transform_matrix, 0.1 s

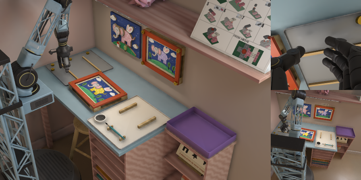R 473 273 94, 0 -1 -100, 31 95 -1, 45, tips 0 -39 176, 30 30 178, 0 30 178, -30 29 178. Base. Camera -567 -1776 1482, 52 63 -58, 77 -64 0
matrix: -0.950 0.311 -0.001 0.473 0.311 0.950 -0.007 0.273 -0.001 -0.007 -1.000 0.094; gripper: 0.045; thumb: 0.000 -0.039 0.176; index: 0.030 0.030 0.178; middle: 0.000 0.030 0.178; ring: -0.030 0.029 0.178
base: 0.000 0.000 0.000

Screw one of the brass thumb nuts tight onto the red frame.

matrix: -0.995 0.097 0.000 0.464 0.097 0.995 -0.001 0.322 0.000 -0.001 -1.000 0.094; gripper: 0.039; thumb: 0.000 -0.033 0.175; index: 0.030 0.025 0.177; middle: 0.000 0.025 0.178; ring: -0.030 0.025 0.177
